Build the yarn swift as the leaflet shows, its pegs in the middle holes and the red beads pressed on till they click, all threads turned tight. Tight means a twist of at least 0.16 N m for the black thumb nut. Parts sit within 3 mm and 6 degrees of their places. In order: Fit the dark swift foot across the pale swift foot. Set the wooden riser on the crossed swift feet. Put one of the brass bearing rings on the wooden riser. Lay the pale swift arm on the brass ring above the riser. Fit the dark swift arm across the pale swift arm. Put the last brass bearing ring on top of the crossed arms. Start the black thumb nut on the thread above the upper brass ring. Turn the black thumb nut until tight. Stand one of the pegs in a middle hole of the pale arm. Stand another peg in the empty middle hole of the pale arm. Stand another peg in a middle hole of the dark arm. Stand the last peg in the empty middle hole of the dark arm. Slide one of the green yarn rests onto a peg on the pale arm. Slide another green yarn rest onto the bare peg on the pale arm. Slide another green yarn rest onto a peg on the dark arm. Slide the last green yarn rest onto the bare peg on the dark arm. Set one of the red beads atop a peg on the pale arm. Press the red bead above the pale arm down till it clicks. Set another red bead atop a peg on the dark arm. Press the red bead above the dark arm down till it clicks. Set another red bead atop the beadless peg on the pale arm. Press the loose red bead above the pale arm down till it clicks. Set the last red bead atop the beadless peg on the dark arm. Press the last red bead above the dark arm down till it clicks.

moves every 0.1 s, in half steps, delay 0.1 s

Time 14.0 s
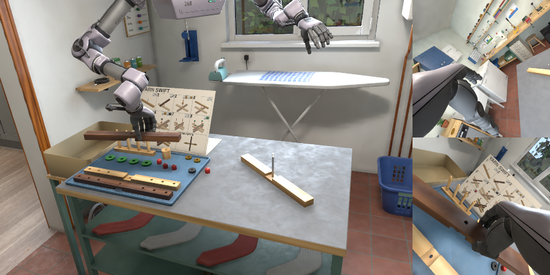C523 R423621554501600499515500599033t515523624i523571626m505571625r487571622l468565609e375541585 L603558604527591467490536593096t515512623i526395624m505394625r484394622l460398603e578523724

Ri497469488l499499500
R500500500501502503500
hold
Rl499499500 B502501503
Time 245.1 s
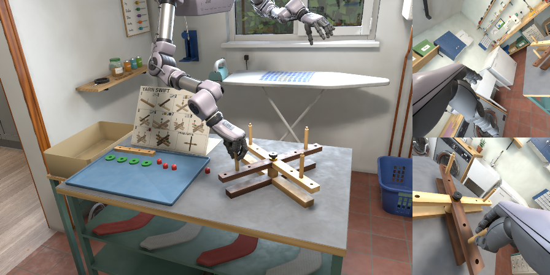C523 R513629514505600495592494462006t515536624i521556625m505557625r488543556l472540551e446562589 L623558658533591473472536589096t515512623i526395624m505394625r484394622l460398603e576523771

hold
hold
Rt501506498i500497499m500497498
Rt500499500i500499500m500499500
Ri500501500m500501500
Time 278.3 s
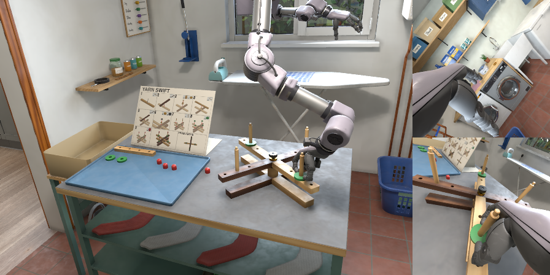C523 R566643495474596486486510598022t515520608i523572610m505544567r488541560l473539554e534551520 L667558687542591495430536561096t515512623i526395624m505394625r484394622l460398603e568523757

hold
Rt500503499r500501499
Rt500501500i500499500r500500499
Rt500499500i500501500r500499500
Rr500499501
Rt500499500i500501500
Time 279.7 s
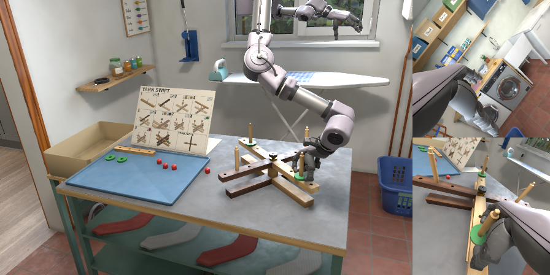C523 R566643495474596486486510598032t515514610i524579612m505543573r489540565l473537558e534551520 L667558687542591495430536561096t515512623i526395624m505394625r484394622l460398603e568523757

R501444498r500500501l500500501
R500436500
R500432500500500500500
R499428497
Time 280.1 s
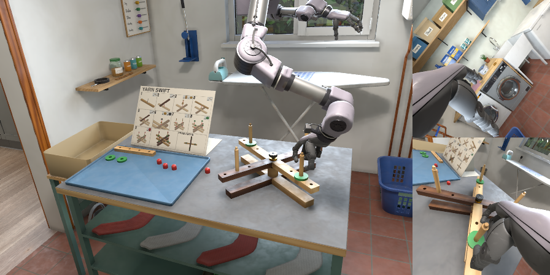C523 R566631495474596486486511598032t515514610i524579612m505543574r489540566l473538559e527544513 L667558687542591495430536561096t515512623i526395624m505394625r484394622l460398603e568523757

R500426500
R500422500
R500428500
R500444500
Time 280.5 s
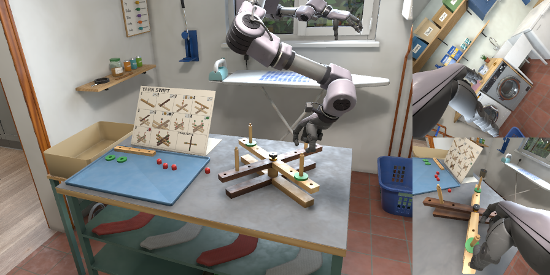C523 R566615495474596485486511598032t515514610i524579612m505543574r489540566l473538559e522525500 L667558687542591494430536561096t515512623i526395624m505394625r484394622l460398603e568523757

R500470500
hold
hold
hold
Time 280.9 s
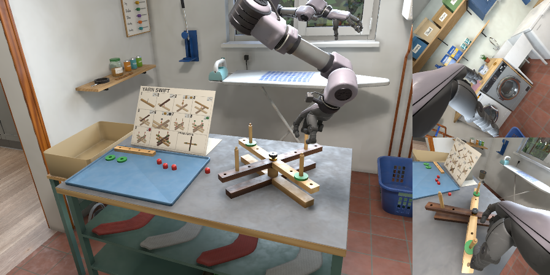C523 R566610495474596486486511598032t515514610i524579612m505543574r489540566l473538559e525511493 L667558687542591495430536561096t515512623i526395624m505394625r484394622l460398603e568523757

B499500499
B494500494
B486499483
B476498471
B466497458
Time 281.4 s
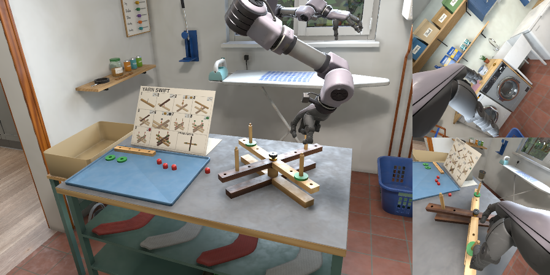C523 R561610495474596486488511599032t515514610i524579612m505543574r489540566l473538559e520511494 L666557685542591494431536562096t515512623i526395624m505394625r484394622l460398603e568523757

B457497448
B449498438
B443498431
B438498425
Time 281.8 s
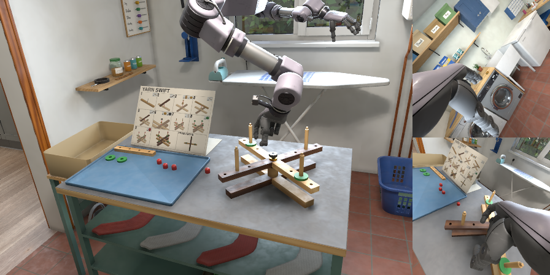C523 R525610497472596490502511599032t515514610i524579612m505543574r489540566l473538559e485511502 L656558670540591488440536571096t515512623i526395624m505394625r484394622l460398603e570523756

B434498420
R499500502 B433498419
B432498417
B435498421
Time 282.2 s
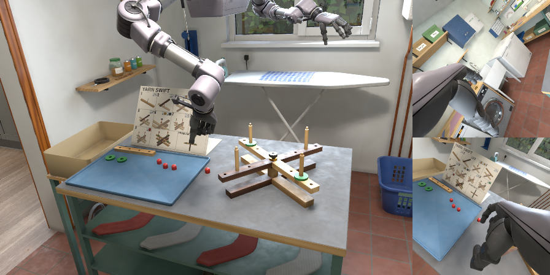C523 R471610511471596497524511596032t515514610i524579612m505543574r489540566l473538559e431511525 L637557650537591479458536583096t515512623i526395624m505394625r484394622l460398603e572523753

B439498426
B444498432
B450498439
B458498448
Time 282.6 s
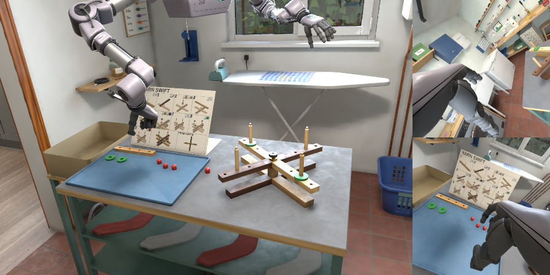C523 R421610536471596503545511589032t515514610i524579612m505543574r489540566l473538559e386511558 L614558636531591472477536590096t515512623i526395624m505394625r484394622l460398603e573523750

B466498458
B475498469
B484499481
hold
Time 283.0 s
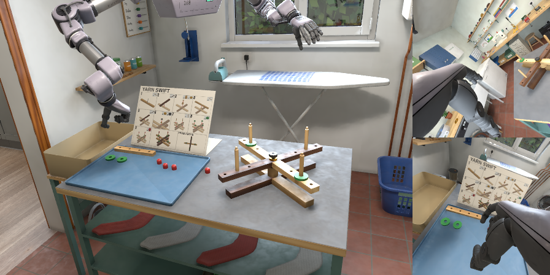C523 R395610556472596507556511582032t515514610i524579612m505543574r489540566l473538559e364511582 L600558630527591468489536593096t515512623i526395624m505394625r484394622l460398603e574523748

hold
hold
hold
hold
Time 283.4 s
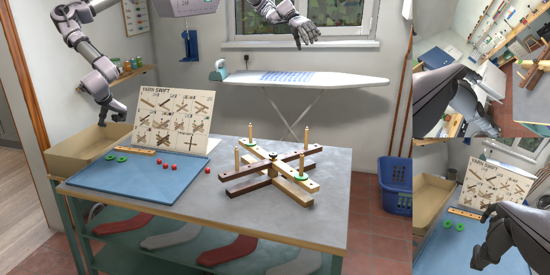C523 R394610558472596507557511582032t515514610i524579612m505543574r489540566l473538559e362511584 L598558629527591467490536593096t515512623i526395624m505394625r484394622l460398603e574523748

hold
R498518512
R493540525502502501500
R492564542504502501500
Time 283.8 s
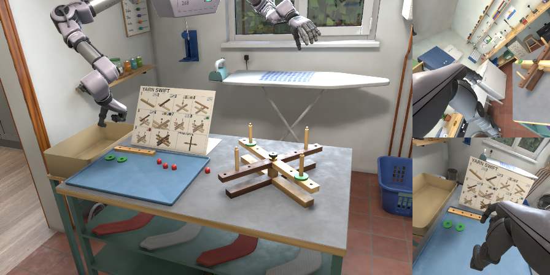C523 R393610558472596507557511582032t515514610i524579612m505543574r489540566l473538559e362513586 L598558629527591467490536593096t515512623i526395624m505394625r484394622l460398603e574523748

R491578550504502501500
R489586556504502501500
R489590557504502501500
R489590557506502502500
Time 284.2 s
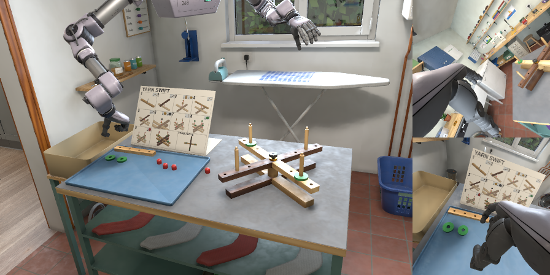C523 R391626568471595511558508581032t515514610i524579612m505543574r489540566l473538559e366531599 L598558629527591468490536593096t515512623i526395624m505394625r484394622l460398603e574523748

R489590557506502502500
R489588556504502501500
R488582553504502501500
R491566544
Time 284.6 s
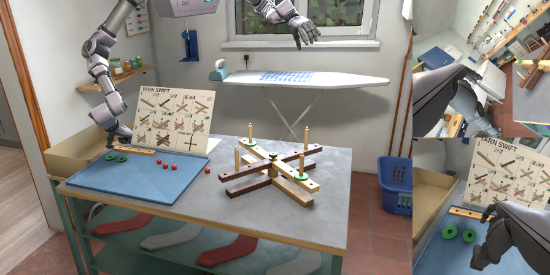C523 R389645580471595515560506580032t515514610i524579612m505543574r489540566l473538559e376547610 L598558629527591468490536593096t515512623i526395624m505394625r484394622l460398603e574523748

R494546530501502503500
R495524513
R498510506500500500500
hold
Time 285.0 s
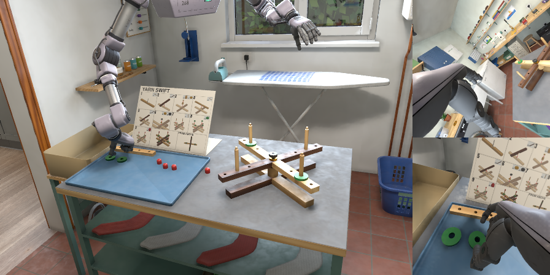C523 R387655587470594517561505579032t515514610i524579612m505543574r489540566l473538559e383553613 L598558629527591467490536593096t515512623i526395624m505394625r484394622l460398603e574523748

hold
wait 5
R501500498
hold
hold
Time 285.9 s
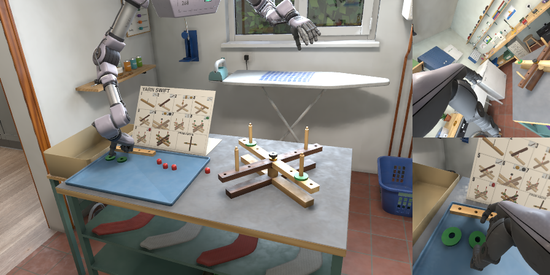C523 R387655587471594517560505580032t515514610i524579612m505543574r489540566l473538559e383553613 L598558629527591467490536593096t515512623i526395624m505394625r484394622l460398603e574523748

hold
R501514498
R501530498
R503538499
R503536499
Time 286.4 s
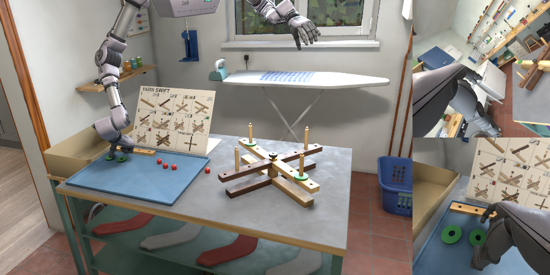C523 R387657587471594517560505580032t515514610i524579612m505543574r489540566l473538559e387555612 L598558629527591467490536593096t515512623i526395624m505394625r484394622l460398603e574523748

R501532498499500502500
R500524500
R499512502
hold
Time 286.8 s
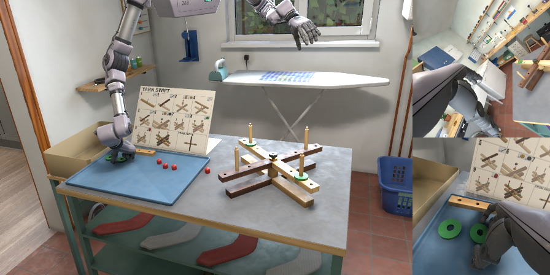C523 R388665587470594517561505579032t515514610i524579612m505543574r489540566l473538559e394559609 L598558629527591467490536593096t515512623i526395624m505394625r484394622l460398603e574523748

Rt501500500
hold
Rt500502498i500498498
Rt500505498i500495498
hold
Rt500504500i500495500
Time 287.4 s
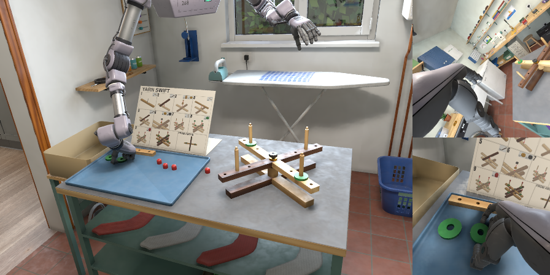C523 R387665587470594517560505580029t515516609i524576610m505543574r489540566l473538559e395559609 L598558629527591467490536593096t515512623i526395624m505394625r484394622l460398603e574523748

Rt500505500i500495500
Rt500501500i500499500
Rt500504499i500498499m500500498r500500498l500500498
Rm500500497r500500497
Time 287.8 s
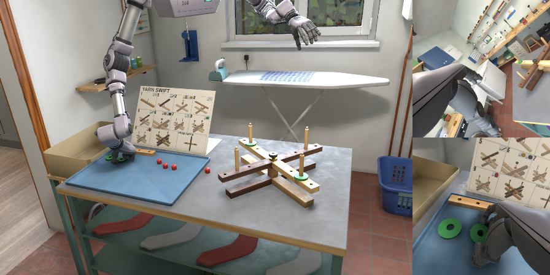C523 R387665587470594517560505580024t515519609i523573610m505543574r489540566l473538559e395559609 L598558629527591467490536593096t515512623i526395624m505394625r484394622l460398603e574523748

R500498500i500496499m500500497r500500497l500500497
R501480498m500500497r500500497
R503458497500502500500m500500497r500500497l500500498
R516444491500508500500t501504499m500500497l500501498
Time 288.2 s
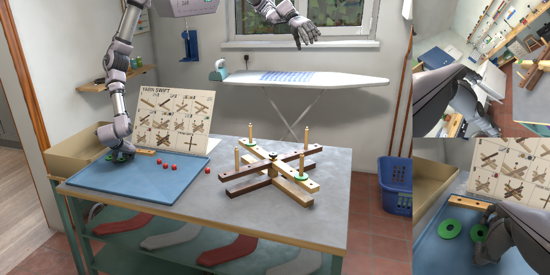C523 R388664587470594517560505580022t515520608i523572609m505543570r489540562l473538556e393559610 L598558629527591467490536593096t515512623i526395624m505394625r484394622l460398603e574523748

R534444480500516500500i500497499m500500497r500501498
R557454465501528498500m500501498l500501498
R573466455501536498500
R579474449501538498500
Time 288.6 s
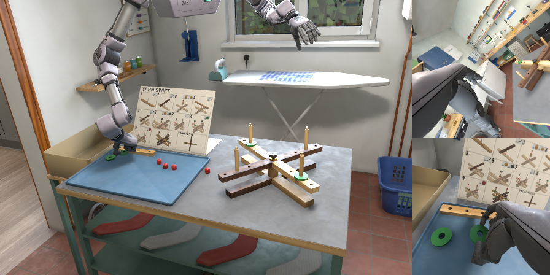C523 R394653583472594520569506572022t515521608i523572610m505544567r488541559l473539554e384553611 L598558629527591467490536593096t515512623i526395624m505394625r484394622l460398603e574523748

R581476450500540500500t501502500
R581474450500540500500i500497499m500500501l500500501
R580474451500540500500r500500501
R580474451501538498500
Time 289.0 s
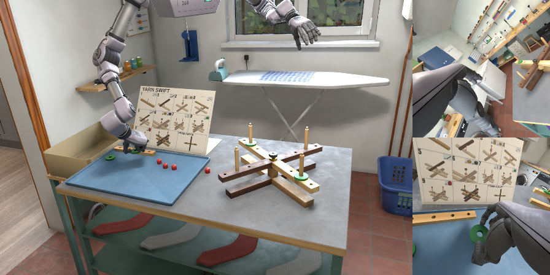C523 R411648573478594527586506551022t516521609i523572609m505544567r488541559l473539553e386553606 L598558629527591467490536593096t515512623i526395624m505394625r484394622l460398603e574523748

R581474450501540498500
R578474451500540500500
R578474451498540499500
R578474453498538499500
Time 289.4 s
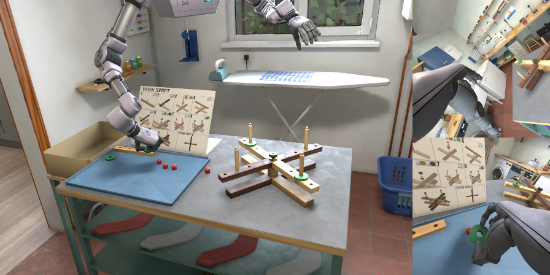C523 R426643564486594532596505528022t516521609i523572609m505544567r488541560l473539554e389554603 L598558629527591467490536593096t515512623i526395624m505394625r484394622l460398603e574523748

R580474451499538497500
R580474451501538498500
R578474453500538500500
R578474453500538500500
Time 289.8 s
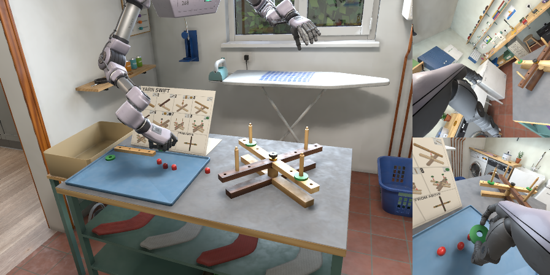C523 R445636553496594534600505497022t516521609i523572609m505544567r488541560l473539554e393557601 L598558629527591467490536593096t515512623i526395624m505394625r484394622l460398603e574523748

R580474453498540499500
R578476453498540499500
R580474453498540499500
R580474453500538500500
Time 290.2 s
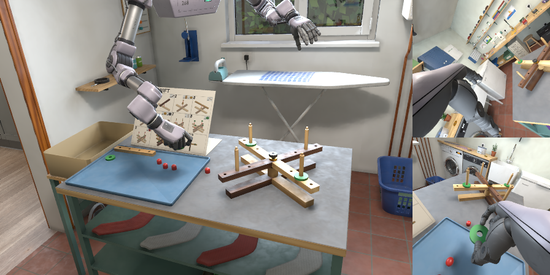C523 R461631543506594534595505469022t516521609i523572609m505544567r488541560l473539554e401560601 L598558629527591467490536593096t515512623i526395624m505394625r484394622l460398603e574523748

R577474455500538500500
R580474451500538500500
R580474453498538499500
R580474451498540499500
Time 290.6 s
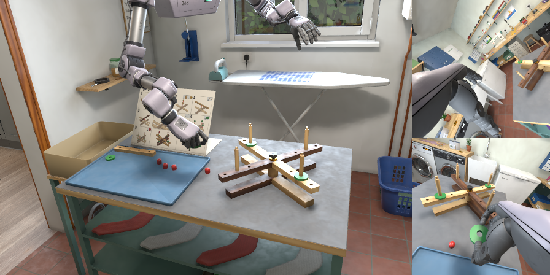C523 R478626533515594531583505445022t516521609i523572609m505544567r488541560l473539554e414564601 L598558629527591467490536593096t515512623i526395624m505394625r484394622l460398603e574523748

R579474455500540500500t500503499i500497499
R580474453500540500500t500504499
R580474453497538501500m500500499r500500499
R576476457497536501500t500504499l500500499
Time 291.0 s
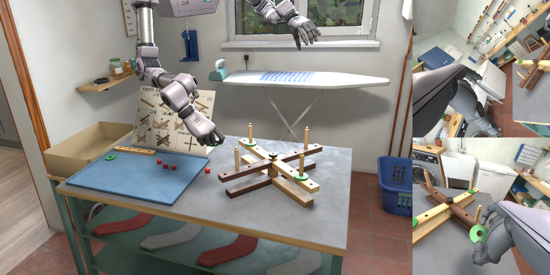C523 R495620523524594526564505423022t515521609i523572609m505544567r488541560l473539554e431567600 L598558629527591467490536593096t515512623i526395624m505394625r484394622l460398603e574523748

R573476460500534500500
R560480466500530500500
R545484473499522502500
R524492487499512502500
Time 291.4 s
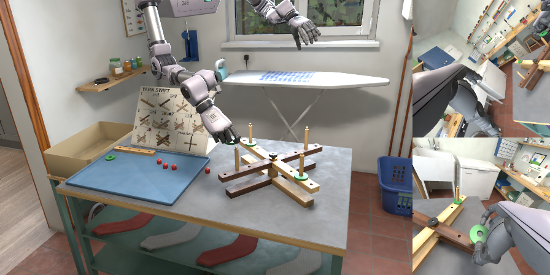C523 R510615514529594520544505410022t515521609i523572609m505544566r488541559l473539553e448565598 L598558629527591467490536593096t515512623i526395624m505394625r484394622l460398603e574523748

Rt501503499
Rm500500501r500500501l500500501
R499502502498500499500
hold
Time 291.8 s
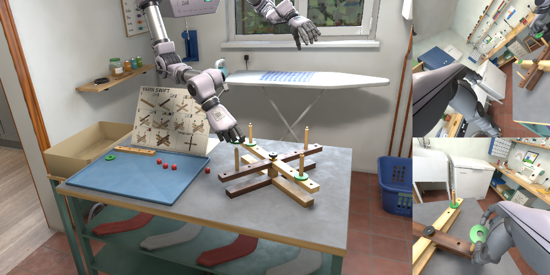C523 R513614512529594518539505408022t515521608i523572609m505544567r488541559l473539554e452564598 L598558629527591467490536593096t515512623i526395624m505394625r484394622l460398603e574523748

hold
hold
R501508498502500494500
R501518498503500491500
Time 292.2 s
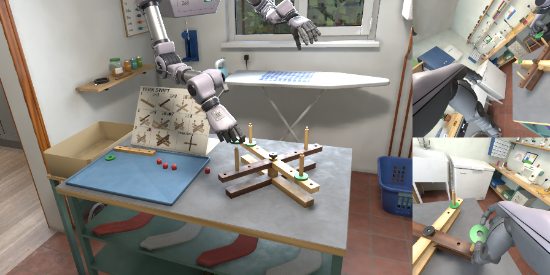C523 R513614512530594517539504408022t515521608i523572609m505544567r488541560l473539554e452564598 L598558629527591467490536593096t515512623i526395624m505394625r484394622l460398603e574523748

R498524499503500491500
R500526500503500492500
R500526500
R500524500
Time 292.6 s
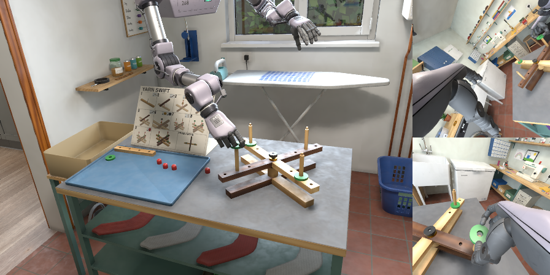C523 R514619512536591519539504408022t515521608i523572609m505544567r488541560l473539554e450564597 L598558629527591467490536593096t515512623i526395624m505394625r484394622l460398603e574523748

R500514500
hold
hold
hold
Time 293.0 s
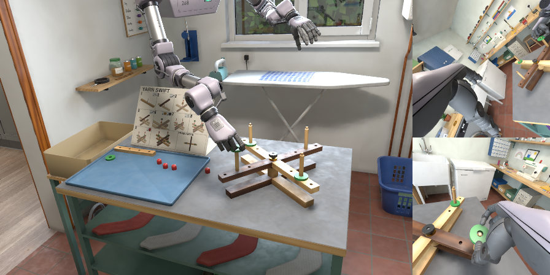C523 R514622512536591519539504408022t515521608i523572609m505544567r488541560l473539554e450564597 L598558629527591467490536593096t515512623i526395624m505394625r484394622l460398603e574523748

hold
hold
R501500503
hold
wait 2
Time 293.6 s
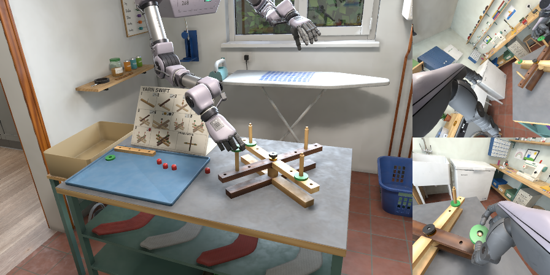C523 R514622513536591519539504408022t515521608i523572609m505544567r488541560l473539554e450564597 L598558629527591467490536593096t515512623i526395624m505394625r484394622l460398603e574523748

R500502500501500503500
R499504502
R499510502
R499516502
R499512502
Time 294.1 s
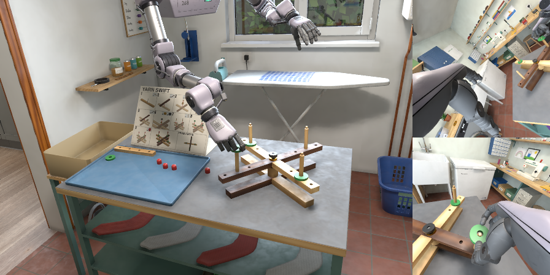C523 R514623513535592520539505408022t515521608i523572609m505544567r488541560l473539554e450564597 L598558629527591467490536593096t515512623i526395624m505394625r484394622l460398603e574523748

hold
R500500500
hold
hold
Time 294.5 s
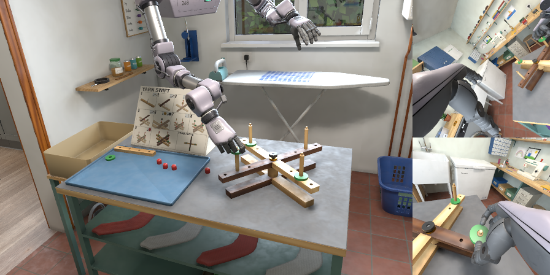C523 R514624513535592520539505408022t515521608i523572609m505544567r488541560l473539554e451564597 L598558629527591467490536593096t515512623i526395624m505394625r484394622l460398603e574523748

hold
hold
R500516500
R500530500
R500538500
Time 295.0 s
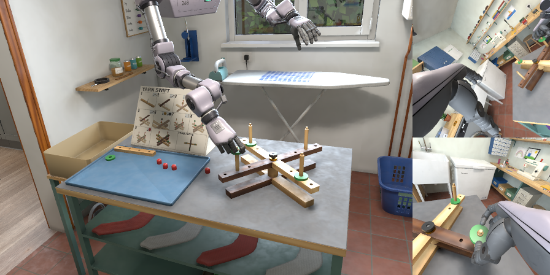C523 R514625513535592520539505408022t515521608i523572609m505544567r488541560l473539554e451564597 L598558629527591467490536593096t515512623i526395624m505394625r484394622l460398603e574523748

R500538500
R500540500
R500540500
R500538500
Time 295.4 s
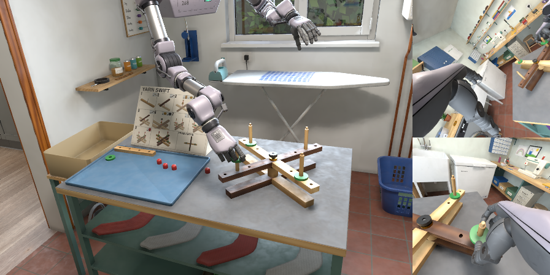C523 R514633513535592520539505408022t515521608i523572609m505544567r488541560l473539554e452563594 L598558629527591467490536593096t515512623i526395624m505394625r484394622l460398603e574523748

R500536500
R498534499
R500528500
R500516500
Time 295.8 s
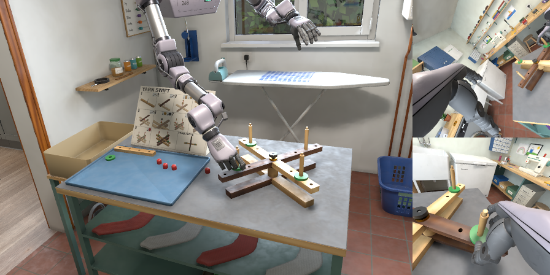C523 R514641513535592520539505408022t515521608i523572609m505544567r488541560l473539554e455561591 L598558629527591467490536593096t515512623i526395624m505394625r484394622l460398603e574523748

hold
hold
R500500500
Rt500502500i500498499
Rt500501500i500499500
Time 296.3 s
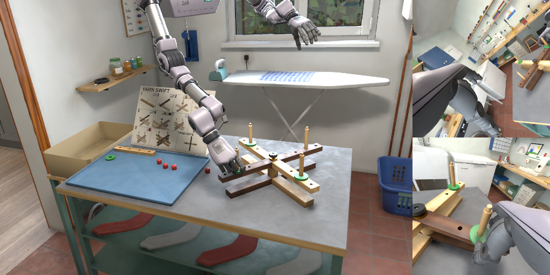C523 R514643513535592520539505408022t515521608i523572609m505544567r488541560l473539554e456560590 L598558629527591467490536593096t515512623i526395624m505394625r484394622l460398603e574523748

Rt500499500i500501500
hold
Rt500498500i500502500
Rt500497500i500503500m500500501r500500501l500500501
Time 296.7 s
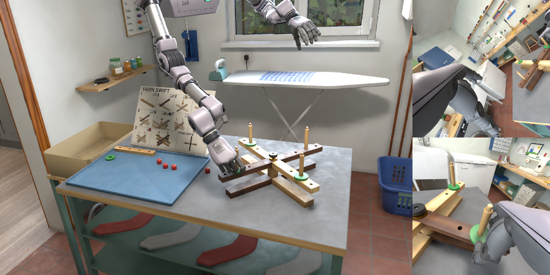C523 R514643513535592520539505408023t515520608i523572609m505544567r488541560l473539554e456560590 L598558629527591467490536593096t515512623i526395624m505394625r484394622l460398603e574523748

Rt500494502i500506502m500499504r500499503l500499503
Rm500499505r500499504l500499504
Rm500500504r500499504
Rm500500503l500500502
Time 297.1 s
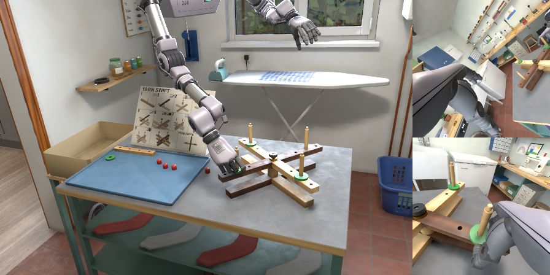C523 R514643513535592520539505408031t515515610i524578611m505543572r489540564l473538558e456560590 L598558629527591467490536593096t515512623i526395624m505394625r484394622l460398603e574523748

R500496500r500500502
R500478500
R500458500
R500442500
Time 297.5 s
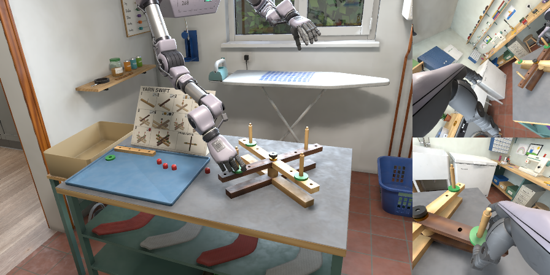C523 R514640513535592520539505408032t515514610i524579611m505543574r489540566l473538559e455561591 L598558629527591467490536593096t515512623i526395624m505394625r484394622l460398603e574523748

R500434500
R500430500
R499430502
R489434507500494500500
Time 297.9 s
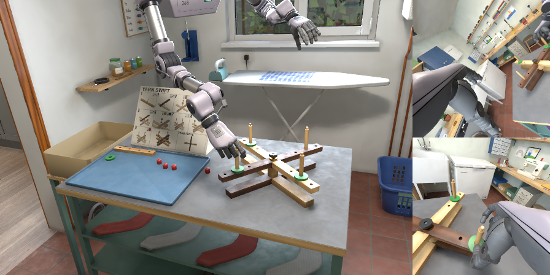C523 R513626513535592519539505408032t515514610i524579611m505543574r489540566l473538559e451563596 L598558629527591467490536593096t515512623i526395624m505394625r484394622l460398603e574523748

R475444512500488500500
R448466527500476500500
R429488539502466501500
R416500547502460501500
